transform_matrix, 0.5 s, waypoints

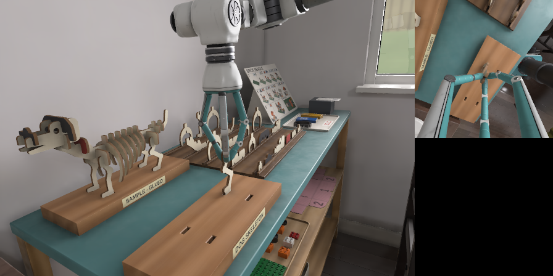R 467 -121 122, -2 0 -100, -86 50 2, 4, tips 0 -7 199, 7 6 199, -6 6 199. Base. Camera 471 459 342, 6 -95 -29, -100 -4 -5
matrix: -0.504 -0.863 -0.018 0.467 -0.863 0.504 0.000 -0.121 0.009 0.016 -1.000 0.122; gripper: 0.004; thumb: 0.000 -0.007 0.199; index: 0.007 0.006 0.199; middle: -0.006 0.006 0.199
base: 0.000 0.000 0.000

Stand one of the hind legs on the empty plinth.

matrix: -0.501 -0.865 -0.016 0.467 -0.865 0.501 0.001 -0.121 0.007 0.014 -1.000 0.116; gripper: 0.010; thumb: 0.000 0.015 0.190; index: 0.000 -0.010 0.194; middle: 0.001 -0.010 0.193
